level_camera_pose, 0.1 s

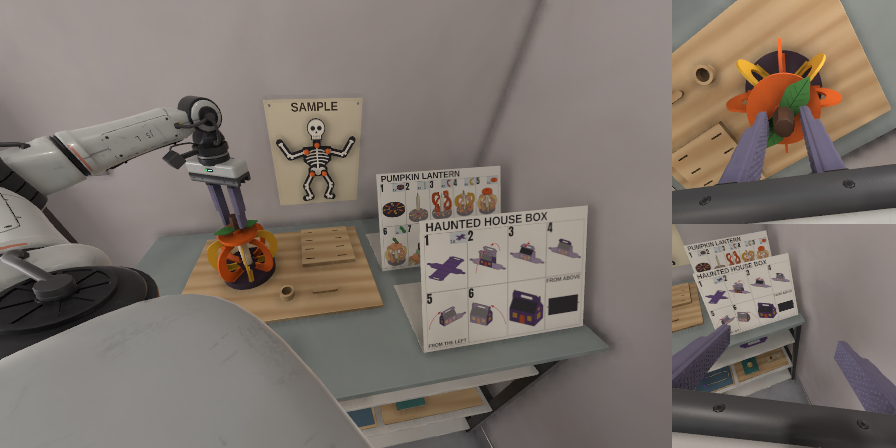R 416 26 -184, 20 57 80, 94 12 -32, 128. L -268 341 486, 0 100 0, -96 0 28, 38. Base. Head 47 36. Camera 538, 0 58 81, 100 0 0
R604506204520557580594512468128 L433585372500600500404500528038 B500500500 E500500

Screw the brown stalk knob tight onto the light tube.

L433585372500600500401500483038
